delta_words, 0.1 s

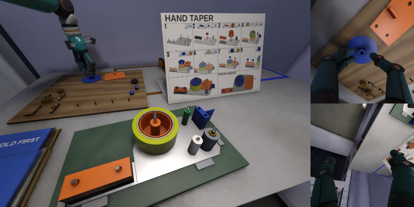R 331 -20 6, 26 94 22, -66 0 75, 126, tips 0 -75 146, 12 74 147, -12 74 147. L -325 203 497, 1 100 0, 84 -1 -54, 35, tips 0 27 146, 12 -25 147, -12 -25 146. Base. Head 28 40. Camera 255, 0 64 77, 100 0 0

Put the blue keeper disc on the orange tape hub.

R right 0 L left 1 down 9 near 3 open 1t500500500i500500499m500500500 B500500500 E500500
